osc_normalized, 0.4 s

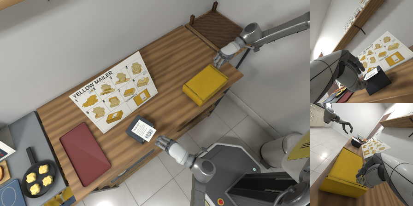R 604 -205 116, 5 25 -97, 18 95 26, 0, tips 18 46 134, 26 57 136, 7 57 134, -12 55 131. L 447 352 109, 71 27 -65, -60 -23 -76, 28, tips 15 -29 134, 25 -73 135, 7 -72 135, -11 -73 131. Base. Camera 311 450 916, 37 -22 -90, -59 -80 -5

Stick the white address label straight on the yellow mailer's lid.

[0.001, 0.001, 0.000, 0.000, 0.000, 0.000, 0.99, 0.000, 0.000, 0.000, 0.000, 0.000, 0.000, 0.000, 0.000, 0.000, 0.000, 0.000, 0.000, 0.317, 0.089, -0.174, 0.003, -0.003, 0.001, 0.47, 0.000, 0.000, 0.000, 0.000, 0.000, 0.000, 0.000, 0.000, 0.000, 0.000, 0.000, 0.000, 0.000, 0.000, 0.000]
